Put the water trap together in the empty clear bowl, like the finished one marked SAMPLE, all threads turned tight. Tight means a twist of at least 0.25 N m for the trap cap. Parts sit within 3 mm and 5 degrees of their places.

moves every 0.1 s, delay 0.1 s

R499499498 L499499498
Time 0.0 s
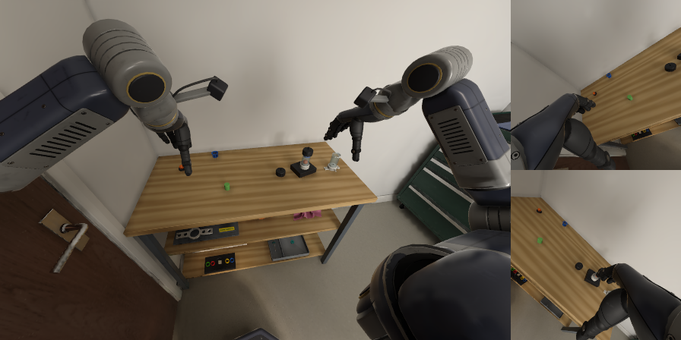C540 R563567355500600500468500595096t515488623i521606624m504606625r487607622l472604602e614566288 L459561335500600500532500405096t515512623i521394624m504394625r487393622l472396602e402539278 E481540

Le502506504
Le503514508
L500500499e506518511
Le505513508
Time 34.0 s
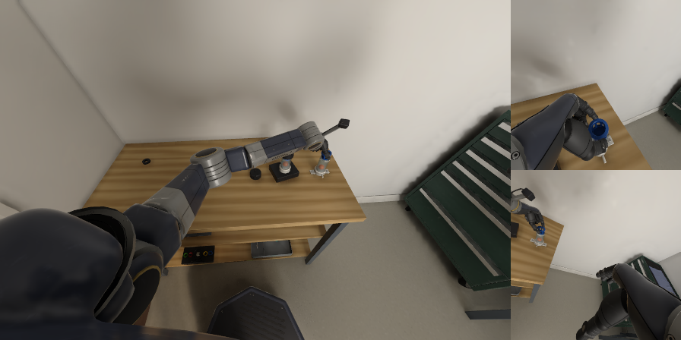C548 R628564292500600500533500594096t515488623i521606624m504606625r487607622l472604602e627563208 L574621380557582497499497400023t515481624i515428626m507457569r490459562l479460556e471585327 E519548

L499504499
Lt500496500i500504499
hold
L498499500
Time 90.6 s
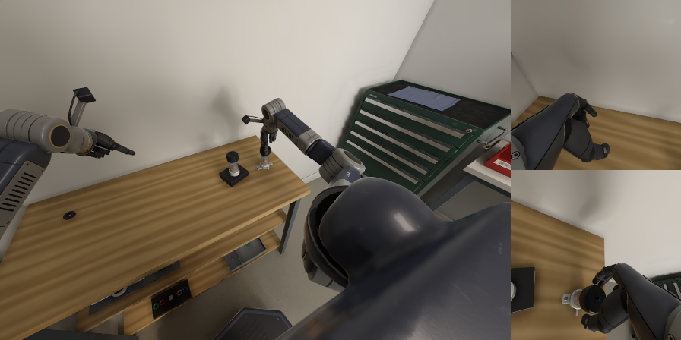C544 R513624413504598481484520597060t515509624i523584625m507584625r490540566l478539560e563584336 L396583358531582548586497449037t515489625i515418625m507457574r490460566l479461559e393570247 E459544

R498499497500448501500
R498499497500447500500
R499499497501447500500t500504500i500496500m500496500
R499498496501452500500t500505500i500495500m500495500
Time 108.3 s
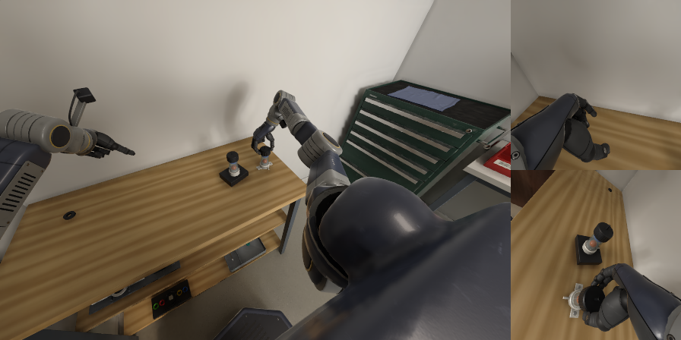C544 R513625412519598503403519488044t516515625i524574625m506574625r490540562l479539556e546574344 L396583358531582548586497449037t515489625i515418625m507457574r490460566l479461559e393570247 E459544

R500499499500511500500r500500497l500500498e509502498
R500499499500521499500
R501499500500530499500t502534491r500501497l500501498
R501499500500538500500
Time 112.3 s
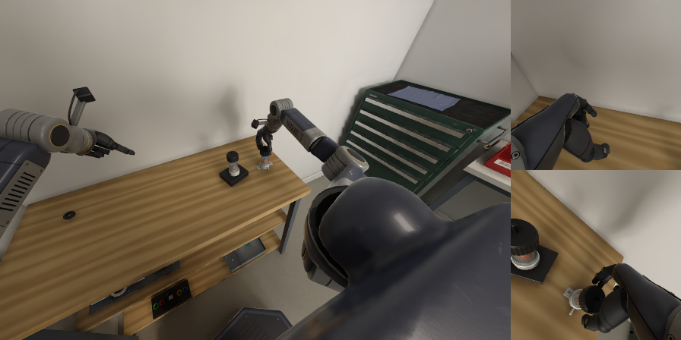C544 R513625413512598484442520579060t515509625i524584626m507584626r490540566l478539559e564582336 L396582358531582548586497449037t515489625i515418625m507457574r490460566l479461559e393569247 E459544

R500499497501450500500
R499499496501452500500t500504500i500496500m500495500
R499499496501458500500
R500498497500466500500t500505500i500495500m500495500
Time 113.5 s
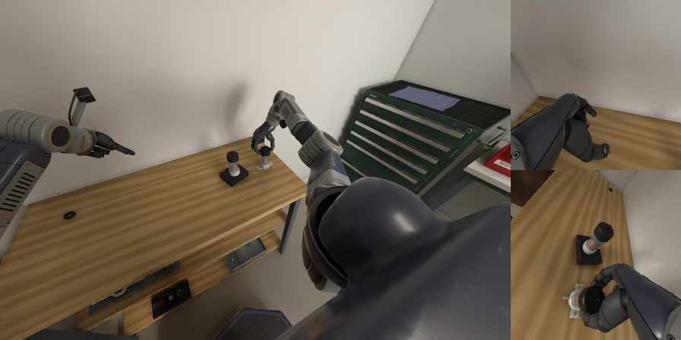C544 R513625412519598503403520488045t516514624i524574625m506574625r490540565l479539559e547574344 L396583358531582548586497449037t515489625i515418625m507457574r490460566l479461559e393569247 E459544

Ri498484496r500500497l501500497
R500498499500501500500t501534491i498483496m500482494r500500497
R500498499500508500500r500500497l500500498
R500499499500517499500r500500497l500500498
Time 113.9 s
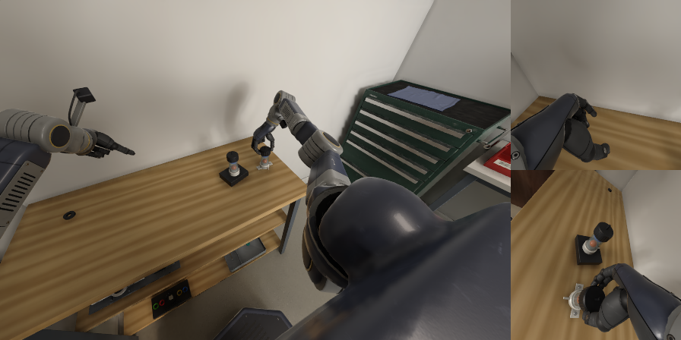C544 R513625412519598502402519490043t516515624i524573625m506574625r491540561l479540555e547574344 L396582358531582548586497449037t515489625i515418625m507457574r490460566l479461559e393570247 E459544

R500499500500527499500e522508492
R501499501500536500500r500501497l500501498
R501499501500544500500
R502499501500549499500
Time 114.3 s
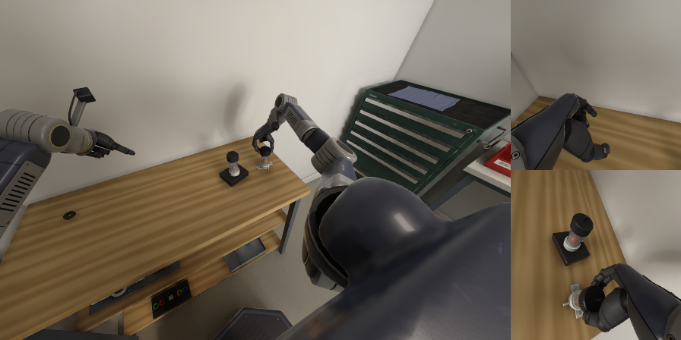C544 R513625413518598493408519534043t516515624i524573625m506574625r491540558l479540553e556578341 L396582358531582548586497449037t515489625i515418625m507457574r490460566l479461559e393569247 E459544

R502499500500551499500r499501499l500501499
R502499500500552500500e512501494
R502499499500552500500
R503499499499552500500r500501499l500501499
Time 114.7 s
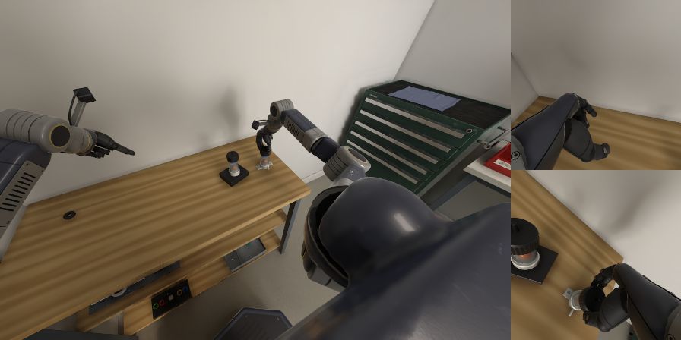C544 R513625413508598483457519588043t515515624i524573625m506574625r490541557l478541552e565582336 L396583358531582548586497449037t515489625i515418625m507457574r490460566l479461559e393569247 E459544

R503499498499553500500e489496506
R503499498499553500500
R502499497499546500500e480494510
R502499497500535500500
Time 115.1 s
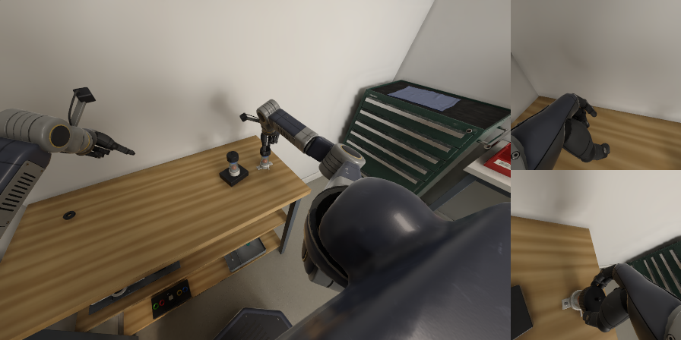C544 R514625413493598482532519593043t515515624i524573625m506574625r490542556l478542551e562581338 L396582358531582548586497449037t515489625i515418625m507457574r490460566l479461559e393569247 E459544

R501499497499527500500
R501499497499525500500
R501499497499526500500
R501499496499526501500e482495506
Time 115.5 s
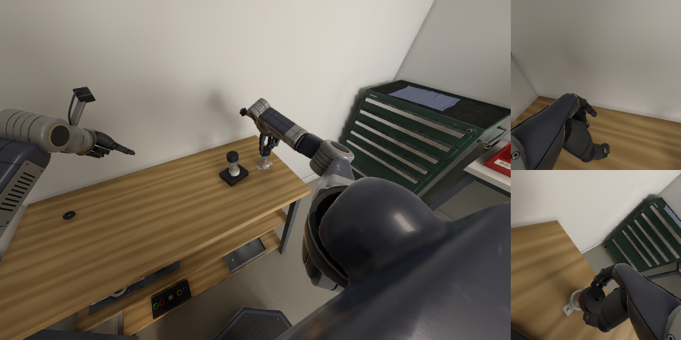C544 R514625413487598487567519571043t514515624i524573625m506574625r490542556l478542551e555580340 L396582358531582548586497449037t515489625i515418625m507457574r490460566l479461559e393569247 E459544

R501499496499526501500t505533491r500501500e481494506
R501499496499526500500e480494505
R501499495499524500500
R501499495499521501500t509534491
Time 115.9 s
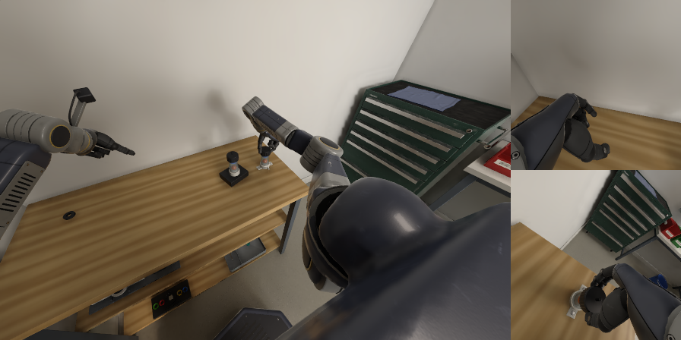C544 R514625413482598493589519541043t511515624i525572625m507575625r490543556l478542551e548578343 L396583358531582548586497449037t515489625i515418625m507457574r490460566l479461559e393569246 E459544

R501499495499515501500t511534491
Rt514534491
hold
R500499497t515534491i496483496
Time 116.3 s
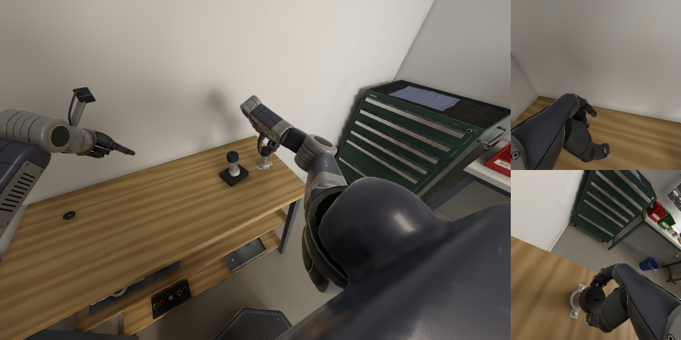C544 R514625413481598496595519527043t509516624i525573625m507574625r490543556l478542551e544577344 L396583358531582548586497449037t515489625i515418625m507457574r490460566l479461559e393570246 E459544

hold
R500499497499505501500t517534491
R500499497499509501500
R500499497499511501500
R499499497499511501500t518535490
R499499497500509501500
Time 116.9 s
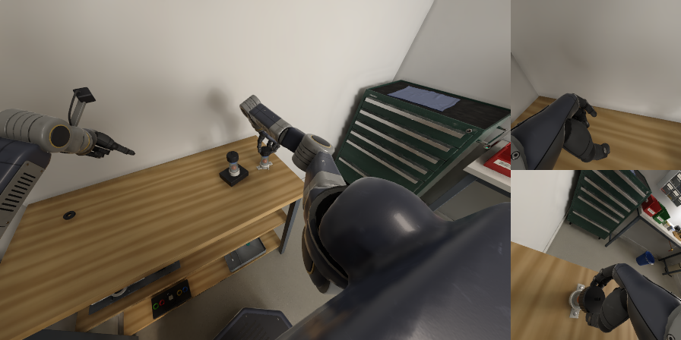C544 R514625413481598497596519518043t510516624i525573625m507574625r490543556l478542551e542577344 L396582358531582548586497449037t515489625i515418625m507457574r490460566l479461559e393570247 E459544

hold
Rt520535490i496482495m498481494
hold
Rt514532492i497483496m498483495
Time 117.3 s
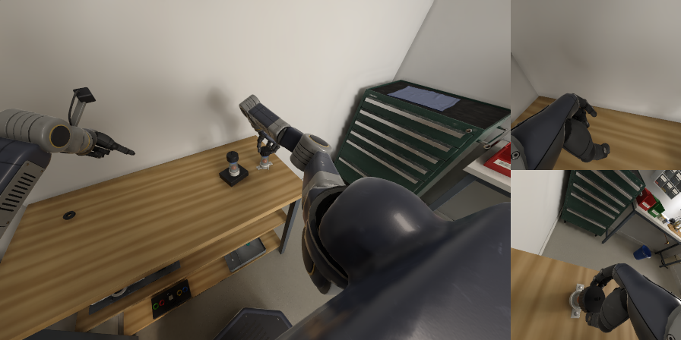C544 R514625413481598499597519512043t510515624i525573625m507574625r490543556l478542551e541577344 L396582358531582548586497449037t515489625i515418625m507457574r490460566l479461559e393570247 E459544

Rt503515498i498493499m500492498
R500498496t492499499i500501500m501500500
Rt492498499i500502500m501502500
R499498497t492497499i500503500m500503500
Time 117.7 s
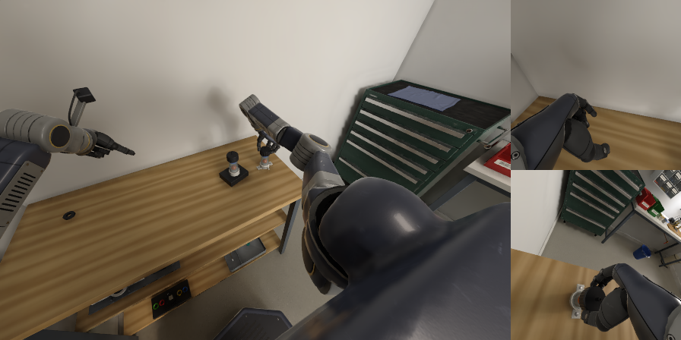C544 R514625413481598499597519511045t518514625i525573625m507575625r490543556l478542551e541577344 L396583358531582548586497449037t515489625i515418625m507457574r490460566l479461559e393570246 E459544

R499496497t496497500i500504500m500503500
R500495498t500493500i499510500m500509500r500498502l500499501
R500487499t503494501i499511500m500509500r500499504l501498505
R500477499t503497500i499507500m499506500r500499503l500498503
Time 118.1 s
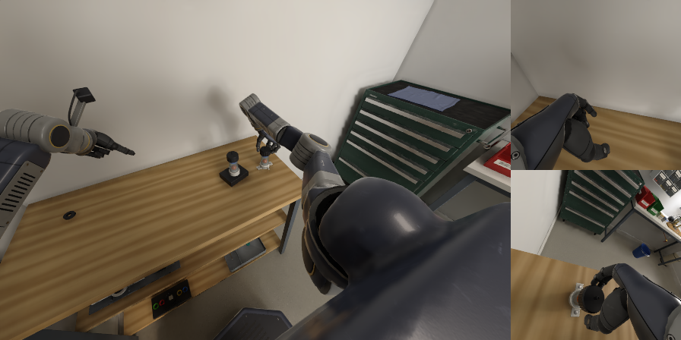C544 R514624412480598499597520510055t511510624i525580625m507580625r490542557l478542551e541576345 L396582358531582548586497449037t515489625i515418625m507457574r490460566l479461559e393570247 E459544

R504471492502496500500t503500500i499502500r500499506l501498505
R510469484506491501500i499499500l500499504e534498495
R515476477510486502500t501501500r500499504e549506488
R518486472512483502500r500500502l500500502
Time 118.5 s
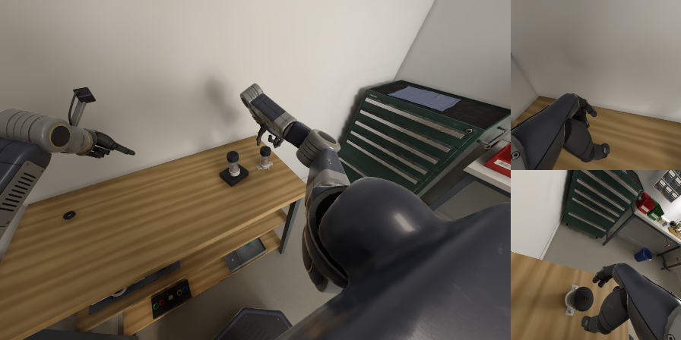C544 R516613410480598502596520518064t514507624i524587625m506586625r490540563l479539557e548574344 L396583358531582548586497449037t515489625i515418625m507457574r490460566l479461559e393569247 E459544

R519491470512482502500r500500502
R520492467514480502500l501500501
R522491464516478502500e555521457
R523490462516477502500e553519449
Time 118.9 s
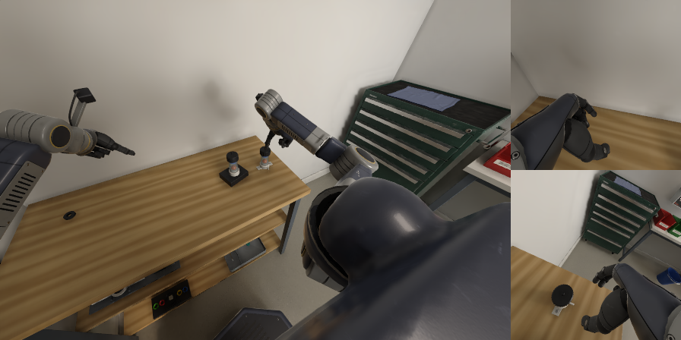C544 R524609398475596515587516547064t515508624i523586625m506586625r490540566l479539559e572582332 L396583358531582548586497449037t515489625i515418625m507457574r490460566l479461559e393570247 E459544

R523490463515477502500e545521443
R519491469513481502500e533520445
R514493477510486502500
R508496486506491501500
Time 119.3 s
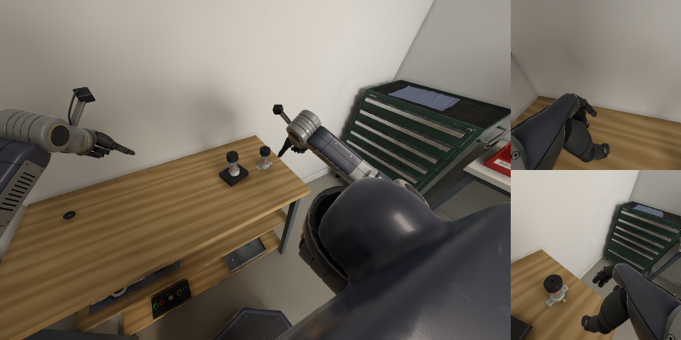C544 R533604384465590527567504574064t515508624i523586625m506586625r490540566l479539559e591590308 L396582358531582548586497449037t515489625i515418625m507457574r490460566l479461559e392570247 E459544

R504498492503495500500
hold
hold
hold
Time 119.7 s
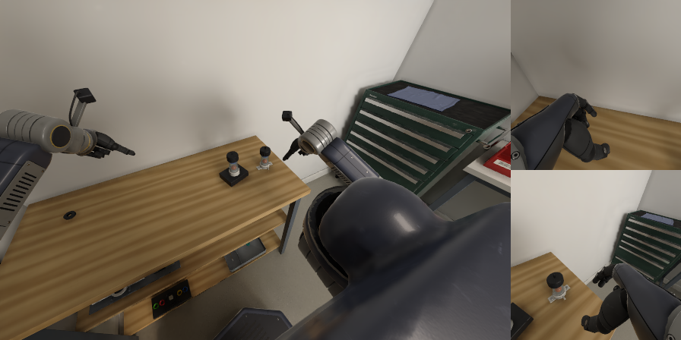C544 R535603380462588529560499580064t515508624i523586625m506586625r490540566l479539559e594594299 L396583359531582548586497449037t515489625i515418625m507457574r490460566l479461559e393570247 E459544

hold
hold
hold
hold
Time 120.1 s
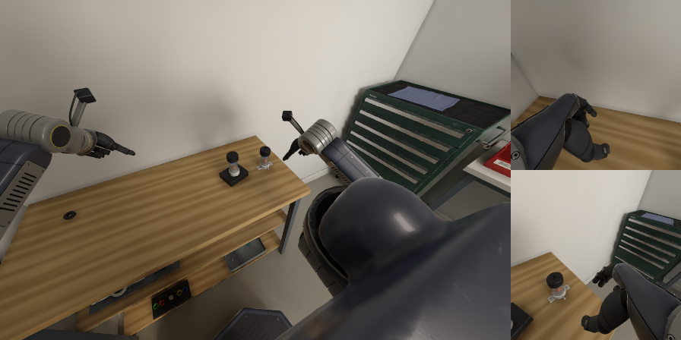C544 R535603380462588529560499580064t515508624i523586625m506586625r490540566l479539559e594594299 L396583359531582548586497449037t515489625i515418625m507457574r490460566l479461559e393570247 E459544

hold
hold
hold
hold
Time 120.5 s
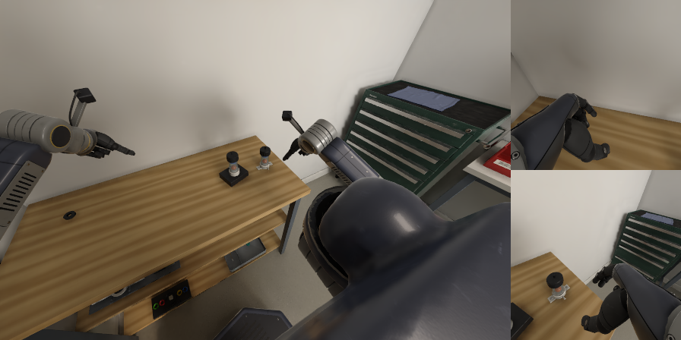C544 R535603380462588529560499580064t515508624i523586625m506586625r490540566l479539559e594594300 L396583359531582548586497449037t515489625i515418625m507457574r490460566l479461559e393570247 E459544

done
